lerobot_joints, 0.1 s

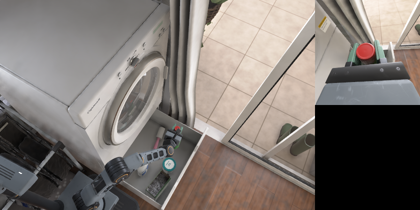R joints 27 36 91 118 36 48, 690 -211 739, 96 10 -27, 10 -100 -1, 35. Torso joints 172. Camera 67 -384 2212, 42 22 -88, 52 -85 4
{"j1.pos": 27.0, "j2.pos": 36.4, "j3.pos": 90.9, "j4.pos": 117.8, "j5.pos": 36.1, "j6.pos": 47.5, "grip.pos": 37, "t1.pos": 171.7}

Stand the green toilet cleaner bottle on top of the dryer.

{"j1.pos": 27.1, "j2.pos": 36.6, "j3.pos": 91.2, "j4.pos": 118.3, "j5.pos": 36.3, "j6.pos": 46.8, "grip.pos": 1, "t1.pos": 195.5}
